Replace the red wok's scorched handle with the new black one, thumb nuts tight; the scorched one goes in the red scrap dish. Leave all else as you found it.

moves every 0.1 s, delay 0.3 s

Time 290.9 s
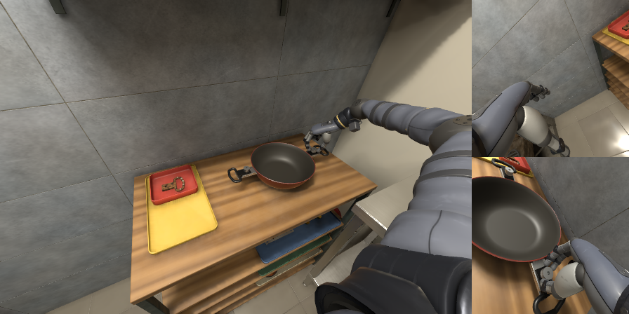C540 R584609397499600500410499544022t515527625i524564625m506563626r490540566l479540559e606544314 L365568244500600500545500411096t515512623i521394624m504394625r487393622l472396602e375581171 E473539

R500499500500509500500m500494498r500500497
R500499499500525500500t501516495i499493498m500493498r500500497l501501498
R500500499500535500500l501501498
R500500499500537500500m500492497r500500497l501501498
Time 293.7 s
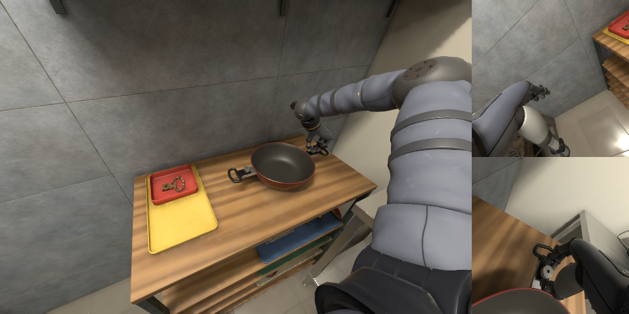C540 R584609397500600500591500542026t516526624i524568625m506567625r490543556l478542552e590522319 L365568244500600500545500411096t515512623i521394624m504394625r487393622l472396602e376581172 E473539

R500501500501458500500t500499500r500500504l500500503e526511478
R500500500500462500500r500500502
R501499500500466500500r500500502l501500502
R501500500500469500500r500500502
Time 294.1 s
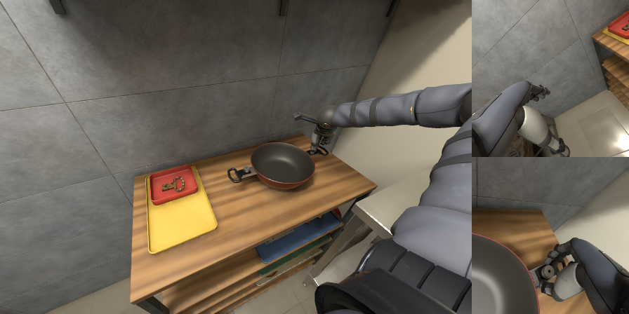C540 R583609397500600500536500593030t515524624i524569625m506569625r490541562l478539557e606527307 L365568244500600500545500411096t515512623i521394624m504394625r487393622l472396602e375581171 E473539

R501500500500469500500r500500502e515530492
R500500501500468500500
R501500500500467499500r500499501
R502501499500466499500
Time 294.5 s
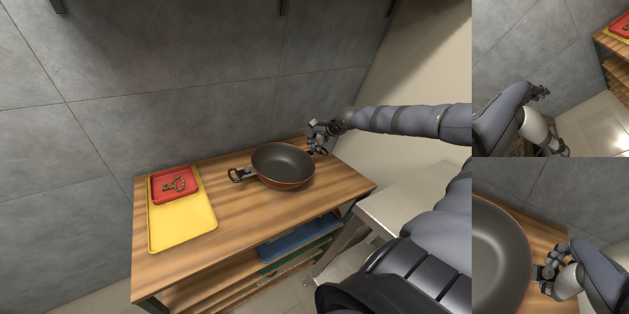C540 R584609397500600500486500599031t515524624i524569625m506569625r490541565l479539559e614538301 L365568244500600500545500411096t515512623i521394624m504394625r487393622l472396602e375581171 E473539

R502500500500464500500
R501500500500463500500
R499499501500463500500t500502500i500498500m500498500
R498500501501473500500t500504500i500495500m500495500
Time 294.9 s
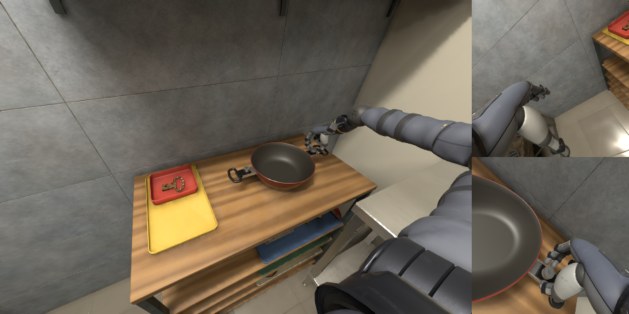C540 R584609397500600500445500584031t515524624i524569625m506569625r490540566l479539559e615547302 L365568244500600500545500411096t515512623i521394624m504394625r487393622l472396602e375581171 E473539

R497501500501487501500
R500500499500496501500t500504500i500495500m500495500
R501499499500499500500t500503500i500496500m500496500
Rt500503500
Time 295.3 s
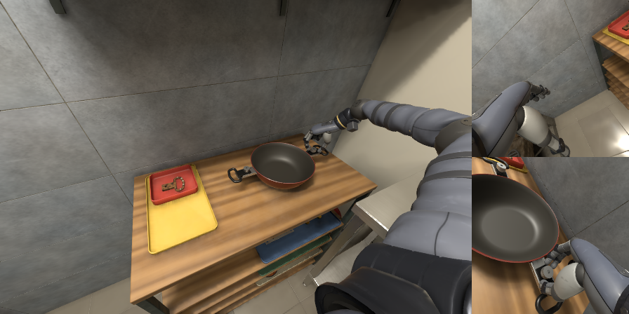C540 R584609397500600500411500545025t515526624i524566625m506566625r490540566l479539559e606544313 L365568244500600500545500411096t515512623i521394624m504394625r487393622l472396602e376581171 E473539

Rt500504500m500499500
Rt500504499i499498499m500497499r500500499
Rt501511497i499495498m500495498r500500497l500500498
Rt501517494i499492497m499492496l501500497
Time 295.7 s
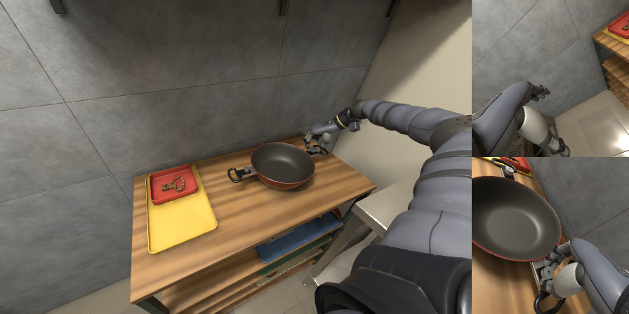C540 R584609397500600500410500544019t515529624i524563626m506563626r490540566l479539559e606544313 L365568244500600500545500411096t515512623i521394624m504394625r487393622l472396602e375581171 E473539

R501501500t501516495r500500497
Ri499492498m499491497r500500497l501501497
Rm500491497r500500497
Rr500500497l500500498
Rr500500497l500500498
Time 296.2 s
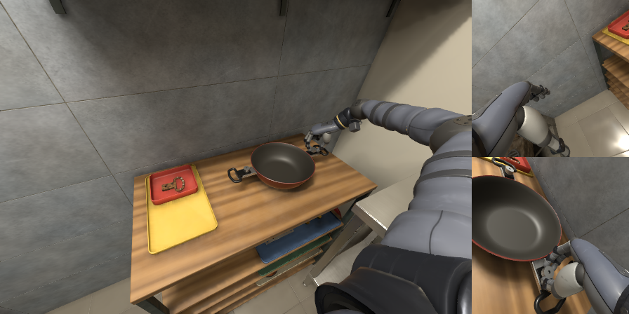C540 R584609397500600500410500544016t515531624i524561625m506562625r490540563l479539557e606544313 L365568244500600500545500411096t515512623i521394624m504394625r487393622l472396602e375581171 E473539

R501500499500506500500
R501500499499521499500r500501497l500501498
R501501499499533499500
R500501499500536500500
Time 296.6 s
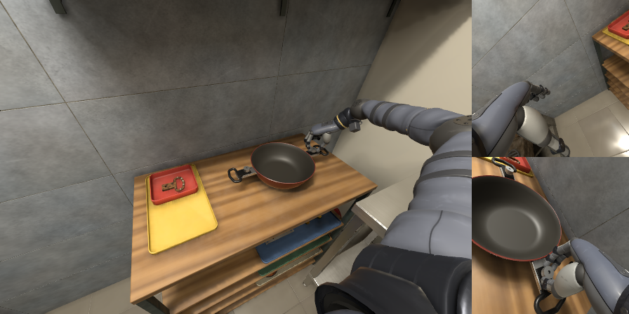C540 R584609397500600500411500545016t515531624i524561625m506562625r490540559l479540554e607544312 L365568244500600500545500411096t515512623i521394624m504394625r487393622l472396602e376581171 E473539

R500501500501536500500r500501499l500501499e516506478
R499500501501536500500
R498500501500535500500e497472496
R499500501500533500500t502516495r499501499l500501499
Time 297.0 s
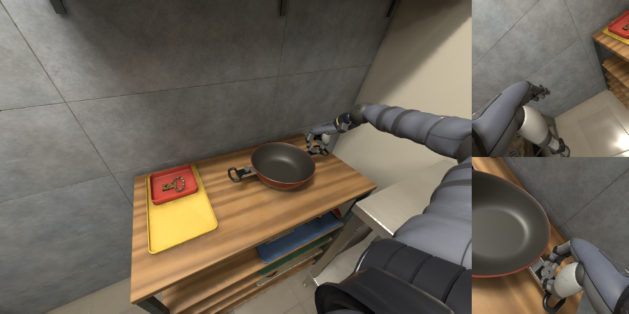C540 R584609397500600499441501581016t515531624i524561625m506562625r490541557l479540552e615546302 L365568244500600500545500411096t515512623i521394624m504394625r487393622l472396602e375581172 E473539

R500500500500531500500e477450511
R499500500500531500500e475461513
R499501500499534500500e483483512
R499500500500538501500e491502512
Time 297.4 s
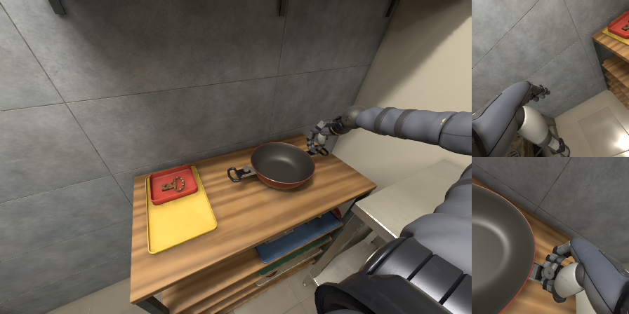C540 R584609397500600500482500598016t514530624i524560625m506562625r490542557l478541551e613536302 L365568244500600500545500411096t515512623i521394624m504394625r487393622l472396602e375581171 E473539

R500500501500542501500
R500500501500548500500
R499500501500553499500t503514496i499495498m500492497r500501500
R499500501500555500500t503512497i499496499m500493497
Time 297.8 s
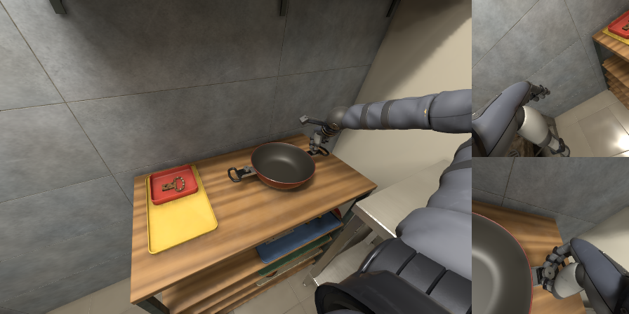C540 R584609397500600500540500592016t514530624i524560625m506563625r489542556l478542551e603526309 L365568244500600500545500411096t515512623i521394624m504394625r487393622l472396602e375581171 E473539

R500500501500555501500t503513497i499495499m500492497
R500500500500555501500t503515496i498494498m500491496
R498500500499551500500t502512496i499495498m500493497
R497500500499533500500t500504499i500498499m500498499
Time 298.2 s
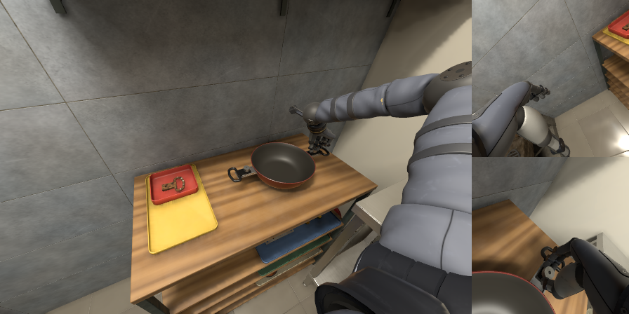C540 R584609398500600500593500536016t515530624i524560625m506563625r490543556l478542551e585524323 L365568244500600500545500411096t515512623i521394624m504394625r487393622l472396602e376581171 E473539

R498500500500510501500t499499500i501500500m500501500
R500500500500481501500t499497500i500501500m500502500
R501500499500457501500t500496500i499502500m500502500
R501499499500447501500t500495500i499504500m500504500
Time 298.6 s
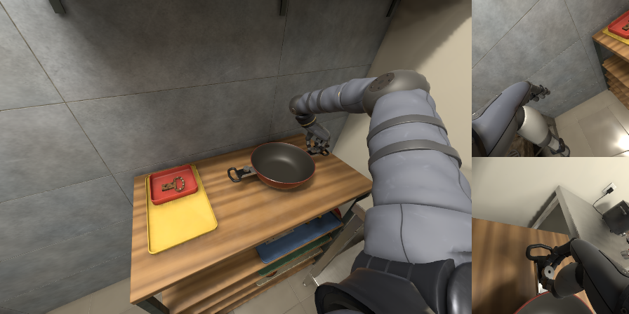C540 R584609397501600500597499477017t515531624i524562625m507564626r490543556l478542551e574530330 L365568244500600500545500411096t515512623i521394624m504394625r487393622l472396602e376581171 E473539

R500499499500445501500t500495500i499507500m500505500r500498503l501498503e544489469
R500500500500445500500t500497501i500506500r501497504l500499503
R500501500500447500500r500498506l501498506
R500501499500451501500i500501500l500499504
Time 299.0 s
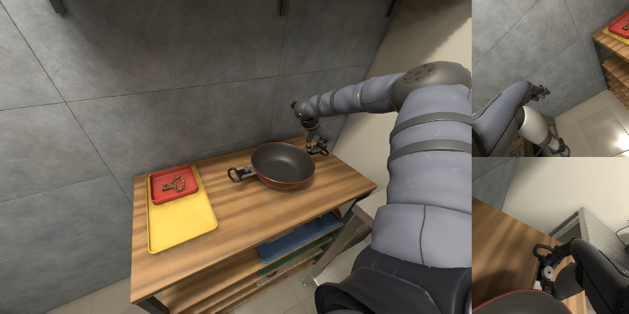C540 R584609398500600500596500529023t515527624i524564625m507566626r490543556l478542551e586524323 L365568244500600500545500411096t515512623i521394624m504394625r487393622l472396602e376581171 E473539

R500500499500456501500e530514474
R501500500501460500500r500500502l500500502
R501499501501465500500r500500502
R500500500500468500500r500500502l501500502
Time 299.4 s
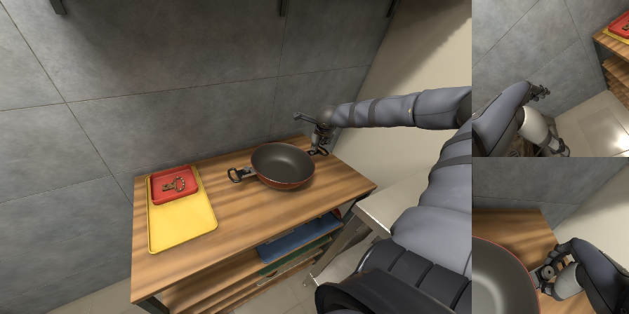C540 R584610397500600499538501592031t515524625i524570625m507570626r490540562l478540556e607529306 L365569244500600500545500411096t515512623i521394624m504394625r487393622l472396602e375581171 E473539

R501500500500468500500r500500502e513527492
R501501500500467500500r500500502
R501500500500466499500l500499501
R502501499500466499500
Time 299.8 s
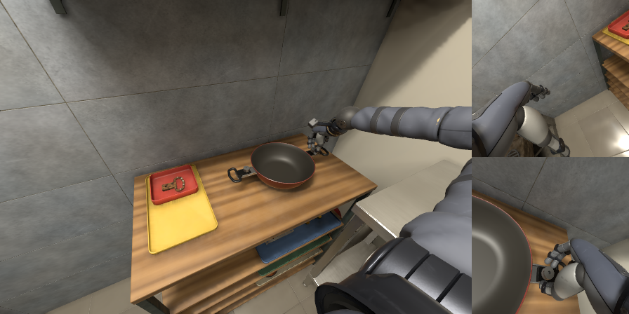C540 R584609397500600500486500599031t515524625i524570625m507570626r490540564l478540558e615540301 L365568244500600500545500411096t515512623i521394624m504394625r487393622l472396602e376581171 E473539

R502500499500465499500
R500499500500463500500
R499499501500463501500t500504500i500497500m500497500
R498500501501473501500t500507500i500495500m500494500
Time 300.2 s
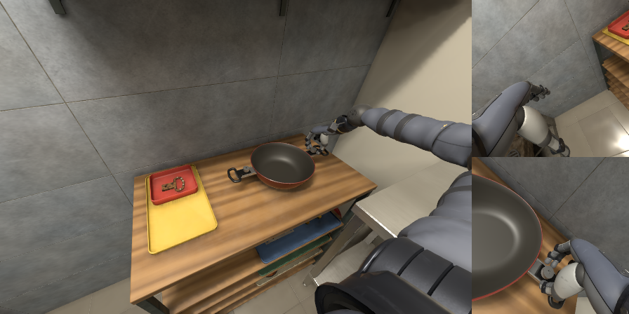C540 R584610397500600499440501580031t515524625i524570625m507570626r490540566l478539560e613546304 L365568244500600500545500411096t515512623i521394624m504394625r487393622l472396602e375581171 E473539

R498501500501487500500i500495500
R500500499500496500500t500505500i500495500m500494500
Rt500503499i500499500m499499499
Rt501507497i500498499m499497498r500500499l501501499
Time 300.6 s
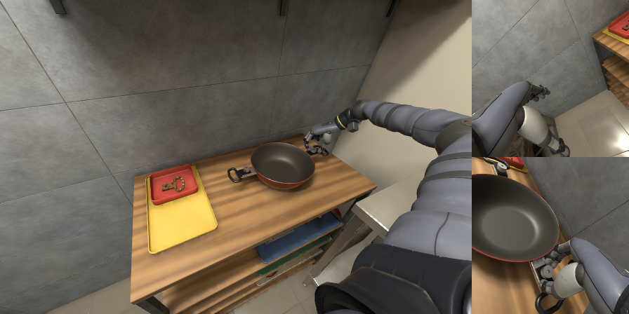C540 R584609397500600500411500545023t515528625i524566625m507567626r490540566l478539560e606544313 L365568244500600500545500411096t515512623i521394624m504394625r487393622l472396602e376581171 E473539

Rt502513495i499495498m499494497r500500497l501500497
Rt502514496i499494498
R500500500500513500500t501510497i499496499m500496499r500500497l501500497
R500500500500529499500r500500497l501501497
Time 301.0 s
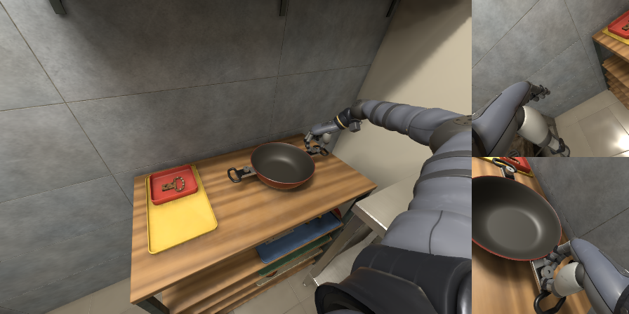C540 R584609397500600500410500544018t515531624i524564625m506564625r490540566l479539559e606544313 L365568244500600500545500411096t515512623i521394624m504394625r487393622l472396602e375581171 E473539

R500499499500536499500
R500500499500536500500t501510497i499495498m500495498r500500497l500500498
R499500500500536501500t501512497i499494498m500494498r500501497l500500498e513506482
R498499501501535500500t502514496i499493498m500493497l500500498e503483491
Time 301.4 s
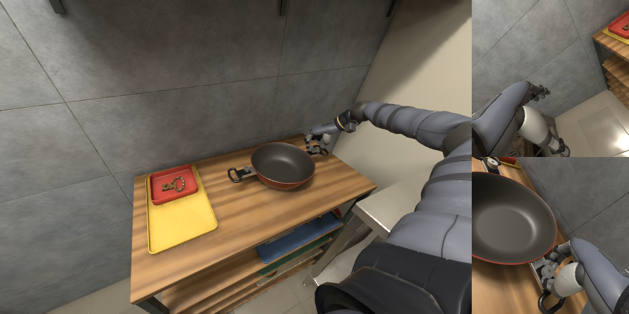C540 R585610397501600499426501567017t515532624i524564625m506564625r490540562l479540555e613545305 L365568244500600500545500411096t515512623i521394624m504394625r487393622l472396602e376581171 E473539

R499499501501534500500r500501497l500501498
R500499500500532500500t503516495e482451507
R500499500500531500500t502511497i499496499m500495498r500501498l500501499
R499500500500532500500l500501499e479472513
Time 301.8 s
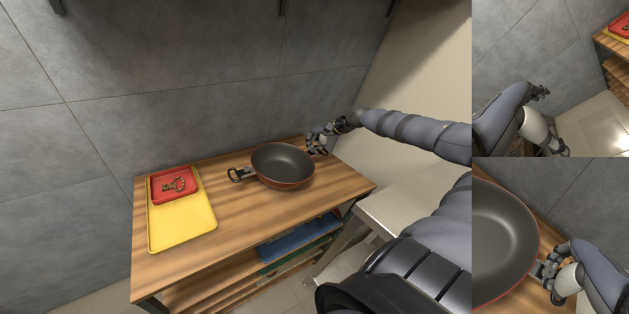C540 R584610397500600500470500595016t514532624i523563625m506563625r490541559l479540553e614539301 L365568244500600500545500411096t515512623i521394624m504394625r487393622l472396602e375581171 E473539

R499500500500536500500t502510498r500501499e489496512
R500499501500540501500t503511497i499495499r499501499l500501499e490504514
R501499501500545501500t503513496i499493498m500493497
R500499500500550500500t502512496i499494498m500494498r500501499
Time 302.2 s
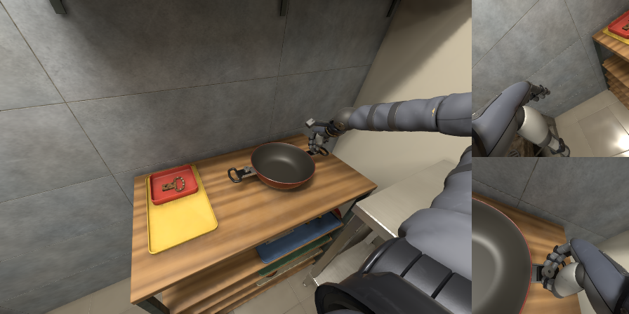C540 R584610397501600500518500598016t514532624i523563625m506564625r490542557l478541551e607527306 L365568244500600500545500411096t515512623i521394624m504394625r487393622l472396602e376581171 E473539

R499499501500554499500t501511497m500495499
R500499501500555500500i499495499r500501500
R500499501500555500500t502513496i499494499m500494498
R500499500500555500500t503515495i499494498m500493497
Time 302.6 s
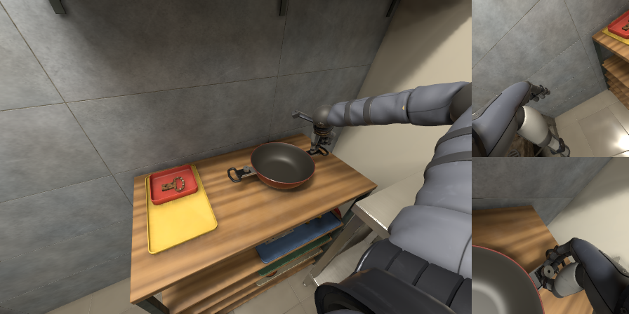C540 R584609397500600500571500571016t515532624i523563625m506563624r490542556l478542551e598525314 L365568244500600500545500411096t515512623i521394624m504394625r487393622l472396602e375581171 E473539

R499500500500543500500t502508498i500497499m500497499
R499500500500522501500t500499500i500500499m499500500
R500499499500495501500t500498500i500501500m500501500
R501499499500467500500t500496500i499502500m500502500
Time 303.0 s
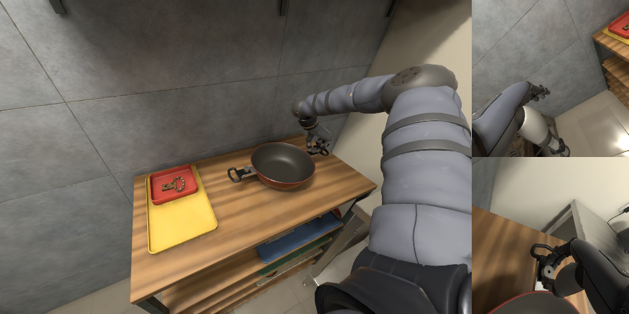C540 R584609397501600500600499494016t514532624i523563625m507563625r490543556l478542551e578528328 L365568244500600500545500411096t515512623i521394624m504394625r487393622l472396602e375581171 E473539

R501499500500450500500t500496500i500503500m500504500e535479475
R500500499500446500500t500494500i500505500m500505500r500499502l500499501
R500501499500445500500r500497504l501497503
R500501500500445501500t501497500i500502500m500502500r500498506l500499504
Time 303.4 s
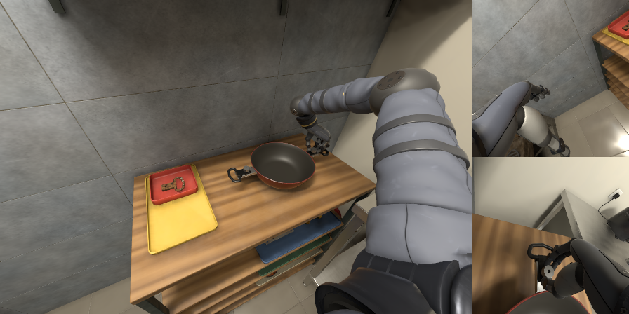C540 R584609397500600500600500508021t514529624i523565625m506566625r490543556l478542551e583525324 L365568244500600500545500411096t515512623i521394624m504394625r487393622l472396602e376581171 E473539

R500500500500449501500r500499504l500499503e544515467
R501500499500454500500r500500502l501499506e533514472
R501500499501457500500r500500502e525514478
R500500500501462500500
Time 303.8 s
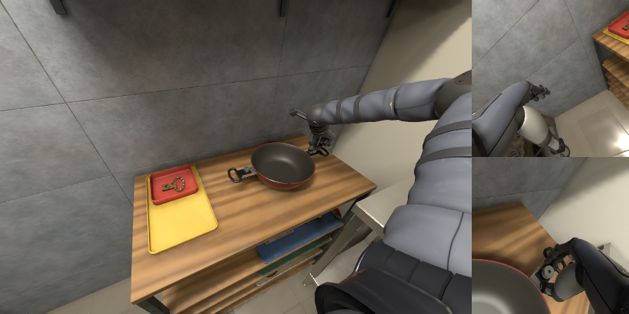C540 R584610397500600500568500573031t514524624i524570625m506570625r490541560l478540553e599526314 L365569244500600500545500411096t515512623i521394624m504394625r487393622l472396602e376581171 E473539

R501500501500467500500r500500502
R501500501500469500500r500500502
R501500500500468500500r500500502e513533493
R501501500500467499500r500500502
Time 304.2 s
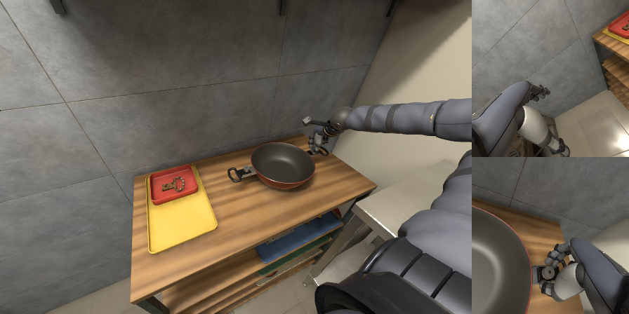C540 R584609397500600500504500600031t515524624i524569625m506570625r490541563l479539559e612535302 L365568244500600500545500411096t515512623i521394624m504394625r487393622l472396602e376581172 E473539

R501500500500466499500
R502501499500465499500
R501500499500463500500
R500499500500462500500
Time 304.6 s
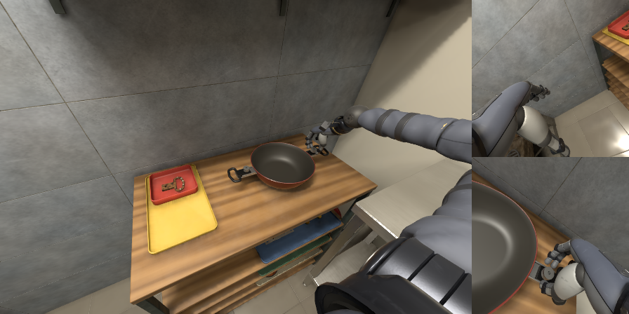C540 R584609397500600500462500593031t515524624i524569625m506570625r490541565l479539559e616546301 L365568244500600500545500411096t515512623i521394624m504394625r487393622l472396602e375581171 E473539

R498499501501467501500t500504501i500496501m500495500
R498500501501480501500
R499501500500492500500t500504500i500496500m500495500
R500500499t500506500i500494500m500495500
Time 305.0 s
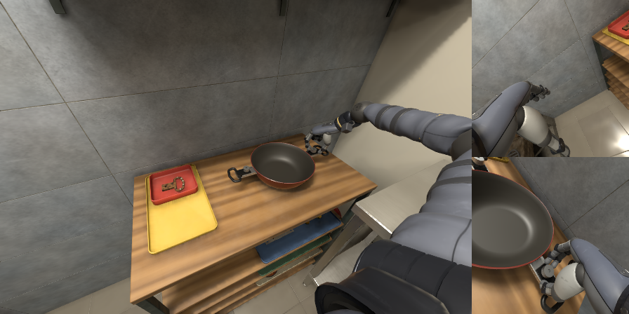C540 R585609397501600499419501559031t515524624i524569625m506570625r490541566l479539559e610544309 L365568244500600500545500411096t515512623i521394624m504394625r487393622l472396602e375581172 E473539

Rt501506499i500496499m500498499
Rt501511497i499495498m500496498r500500498l500501498
Rt502516495i499493498m500494497r500500497l500500497
Rt502516495i499493498m500493497l501500497
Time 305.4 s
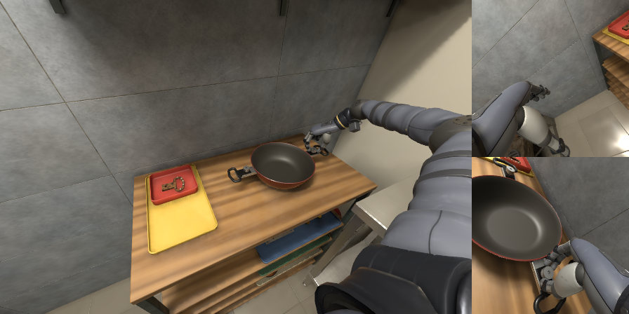C540 R584609397500600500410500543020t515529625i524564626m506564626r490541566l479539559e606544314 L365568244500600500545500411096t515512623i521394624m504394625r487393622l472396602e375581171 E473539

R500499500500501500500t502518494i499491498m500491497r500500497l501500497
R501499500500514500500t503527489i498487495m499487494r500500497
R501500499500531500500t503526490m499487495l500500498
R500500499500537500500i497486495r500500497l500500498
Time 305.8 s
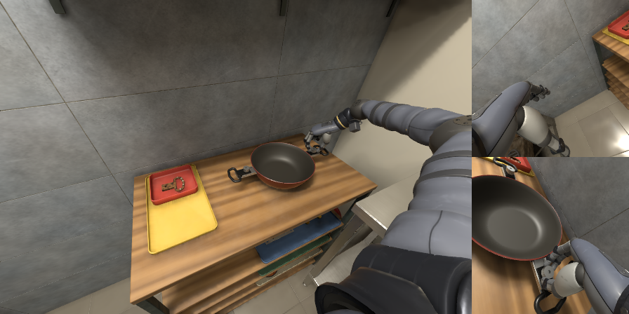C540 R584610397500600500410500544017t515531624i524562625m506563625r490541563l479539557e606544313 L365568244500600500545500411096t515512623i521394624m504394625r487393622l472396602e375581171 E473539

R500499499500536500500l500500498e517506478
R499500500500535500500t503523491i498487496m500489495r500501497l500501498
R498499502501533500500t503522492i498488496m500489496e503486492
R499499501501532500500t503521493i498490497m500491496l500501499
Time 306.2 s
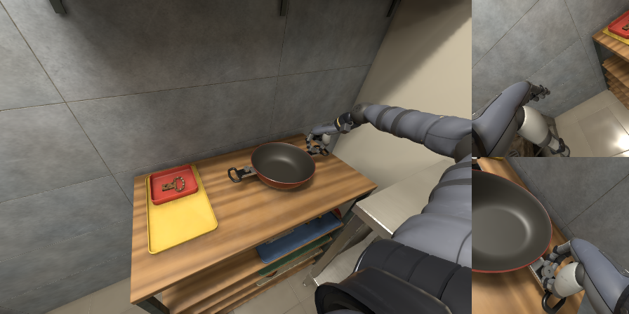C540 R585610397500600500432500573015t514532624i524562625m506562625r490540560l479539554e613546305 L365568244500600500545500411096t515512623i521394624m504394625r487393622l472396602e375581172 E473539

R500499500500531500500t504519494i498491497m500491497r500501498l500501499e483453507
R500499500499531500500t504517495i498492498m500492497
R500500500499531500500t503516495m500493497l500501499e481474512
R500500500500531500500t502514496i499493498r499501499e490494509
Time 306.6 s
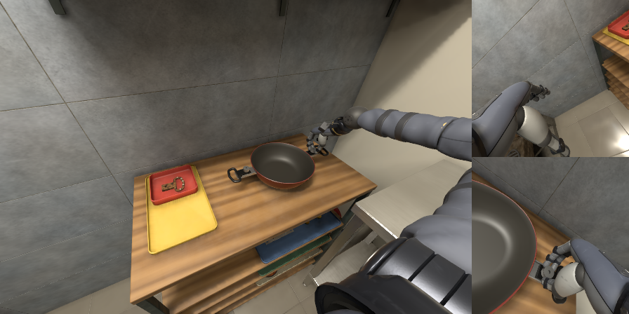C540 R584610397500600500476500597015t514531624i524561625m506562625r490541557l479540552e615540301 L365568244500600500545500411096t515512623i521394624m504394625r487393622l472396602e375581171 E473539

R500499500501529501500t502512497m499494498
R500500500500526500500i499493498
R500500500500525500500
R500500500500525500500t502511497i498494498m500495498
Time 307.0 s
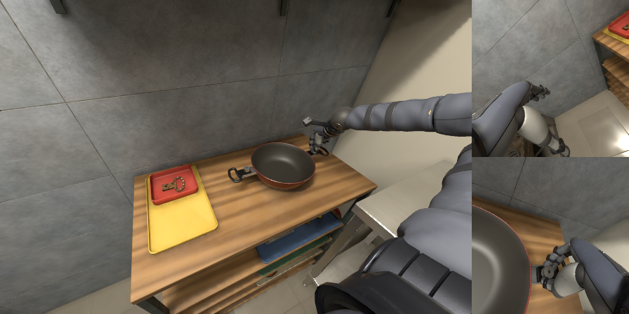C540 R584610397500600500521500598016t515531624i524562626m507563625r490542556l478541551e607528305 L365568244500600500545500411096t515512623i521394624m504394625r487393622l472396602e376581171 E473539

R500500500500525500500t502510497i499495498m500496498
R501500500500525500500
R500499500500525500500
R500499500499525500500t502514496i498493498m500494498
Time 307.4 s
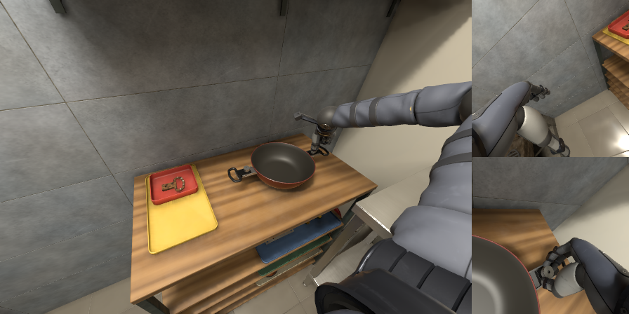C540 R584609397500600500561500580017t515531624i524562626m506562625r490543556l478541551e598524313 L365568244500600500545500411096t515512623i521394624m504394625r487393622l472396602e376581171 E473539

R500500500500525500500t503519494i498490497m500492497e477497515
R500499500500524500500t504521493m500491497
R500499499500524500500t505520493
R500500500500522500500t506519494
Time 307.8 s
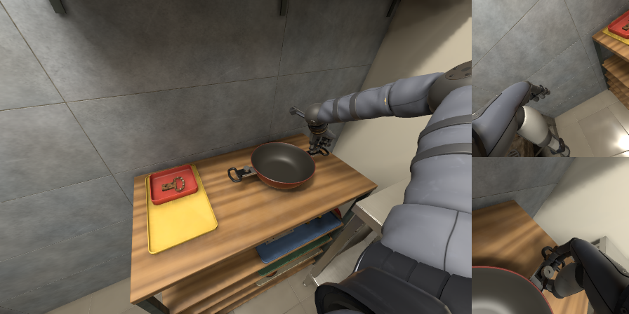C540 R584609397500600500586500551016t513531624i524562625m506563625r490543556l478541551e589522319 L365568244500600500545500411096t515512623i521394624m504394625r487393622l472396602e375581171 E473539

R500499500500512500500t506517494i498492497
Rt506516495m500491496
Rt506515496i498493498m500492497
hold
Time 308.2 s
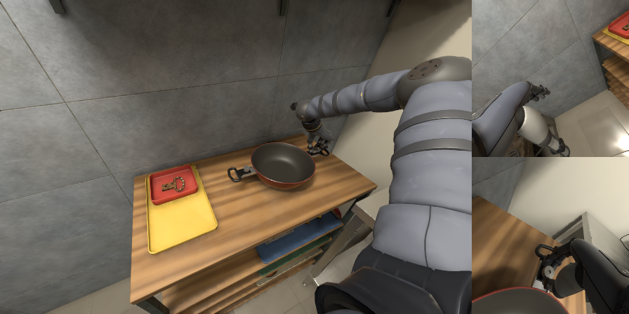C540 R584610397500600500598500520015t512532624i524561625m506563625r490543556l478541551e582524324 L365568244500600500545500411096t515512623i521394624m504394625r487393622l472396602e376581171 E473539

Rt506515496
Rt506514496i498494498
Rt506512496m499494497
R500499500t506511497i499495498
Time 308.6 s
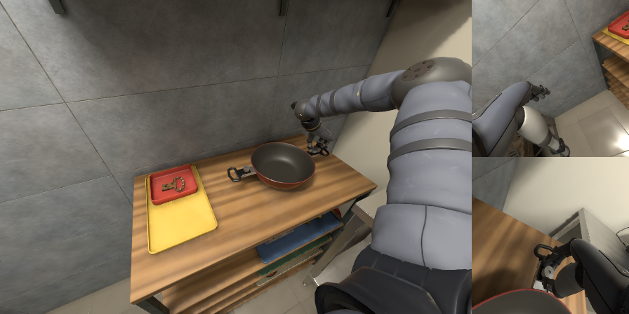C540 R584609397500600500598500520016t513531624i524561625m506563625r490543556l478541551e582524324 L365568244500600500545500411096t515512623i521394624m504394625r487393622l472396602e375581171 E473539

hold
Rt506513496i499494498m500493497
Rt506518494i498491497m500491496
R499499500500501500500t506520493i498490497m500490496
R499499500500507500500t505520493m500489496
R500499500500514500500t505520493
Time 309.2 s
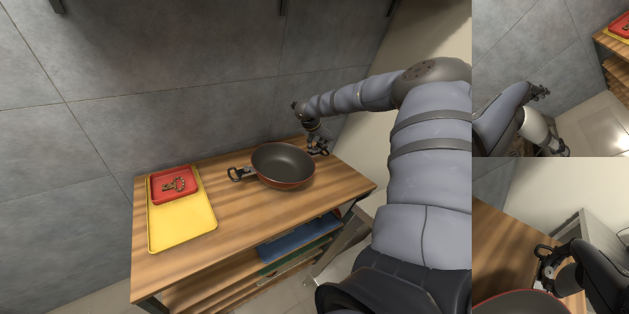C540 R584609397500600500598500520016t514531624i524561625m506563625r490543556l478541551e582523324 L365568244500600500545500411096t515512623i521394624m504394625r487393622l472396602e375581171 E473539

R500499500500512500500
R499499500500506500500t506519494i498491497
Rt506517495m500490496
Rt506516495i498492497
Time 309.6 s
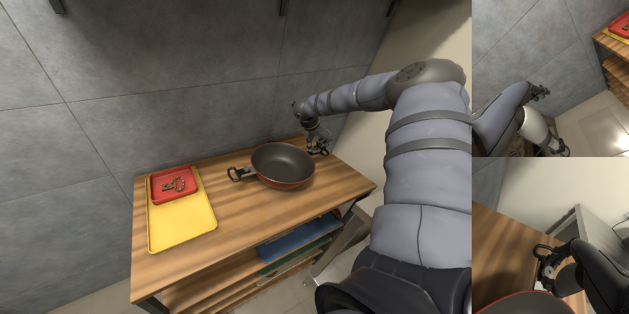C540 R584610397500600500600500507015t514532624i524561625m506563625r490543556l478541551e579525326 L365568244500600500545500411096t515512623i521394624m504394625r487393622l472396602e375581171 E473539

Rt506515496i499493498m500491497
R500499500500506500500t506514496m499492497
R500499500500514500500t506513496i499494498
R500499500500513500500t506512496m499493497
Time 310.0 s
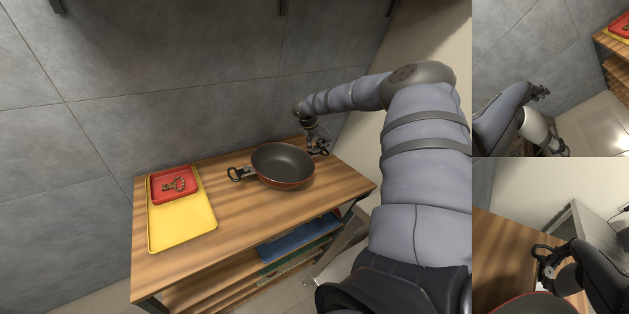C540 R584609397500600500600500504016t514532624i523561625m507563625r490543556l478541551e579525327 L365568244500600500545500411096t515512623i521394624m504394625r487393622l472396602e375581171 E473539

Rt506511497i498495498
hold
Rt506514496i499494498m500491496
Rt506517495i499493498m500490496
